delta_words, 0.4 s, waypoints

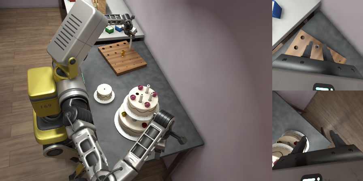R 213 793 385, 14 99 -3, -26 1 -97, 80. L 92 905 1373, 28 88 38, 80 0 -60, 33. Base. Camera 1062, 11 74 66, 99 -14 0

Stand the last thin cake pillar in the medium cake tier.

R right 0 L right 1 down 37 away 1 B500500500
